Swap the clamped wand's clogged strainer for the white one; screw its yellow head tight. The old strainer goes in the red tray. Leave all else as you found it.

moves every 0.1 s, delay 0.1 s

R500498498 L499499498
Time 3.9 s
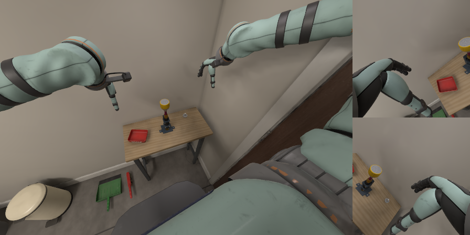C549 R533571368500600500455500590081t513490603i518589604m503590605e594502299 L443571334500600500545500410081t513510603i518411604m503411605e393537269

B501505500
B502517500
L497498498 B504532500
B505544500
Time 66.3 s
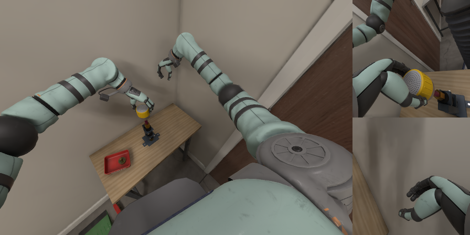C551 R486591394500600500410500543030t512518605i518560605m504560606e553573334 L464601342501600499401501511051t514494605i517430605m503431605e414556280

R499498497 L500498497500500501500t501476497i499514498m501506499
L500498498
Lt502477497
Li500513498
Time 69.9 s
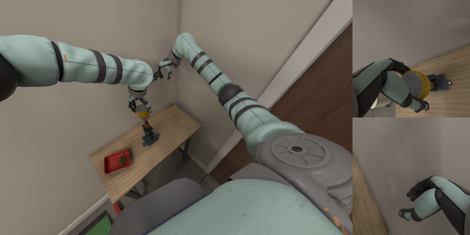C551 R486592394500600500409500543030t512518605i518560605m504560606e553573334 L463601342529595489590469469067t512501604i517421605m504422605e435519281

hold
Lt500499500i500502500
L500498498t500495500i500507500m500505500
L500498498501501500500
Lt500495500i501501500m500505500
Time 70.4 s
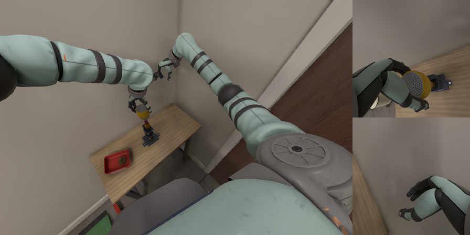C551 R486592394500600500409500543030t512518605i518560605m504560606e553573334 L463601342529595490590469469062t512498604i517424605m504424605e435519281

Lt500498500m500499500
L500498498500501500500t501487500i500511500m500504499
L500498498500507500500t501474497i499520499m500509499
L500499499500527500500t502464493i499527497m500514498e487503499
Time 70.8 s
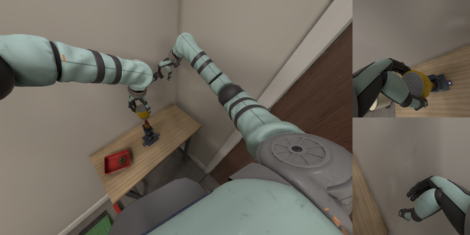C551 R486592394500600500409500543030t512518605i518560605m504560606e553573334 L463601342529595489589469466057t513495605i518425605m503425605e435519281

L501499500500547500500
L501499500500555500500i499527496m501514498
L502499499499556499500t502469494i499525497m501513498
L502499499499557499500t502471495i500522498m501512499
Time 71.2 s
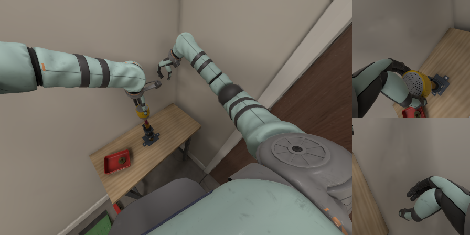C551 R486591394500600500409500542030t512518605i518560605m504560606e553573335 L464601342514595474546470416055t513493605i517426605m503426605e426521280

L502499499499557499500t501474496i500521498m501511499
L502499498499557500500t501475496i500520498m501510499e481529499
L503499497498557500500t501476497i499519498m501509499
L502499497498557500500t501477497
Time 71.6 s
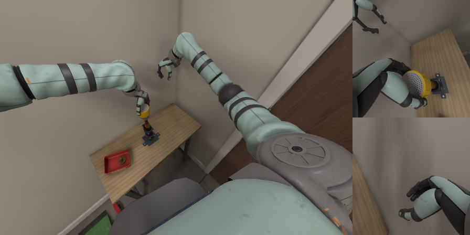C551 R486591394500600500409500543030t512518605i518560605m504560606e553572335 L464600342488595473465470411055t513494605i518426605m503426605e414532279

L502499497499557500500i499518498
L501498496499557501500
L501498495499557501500t500476497
L501499496499557501500
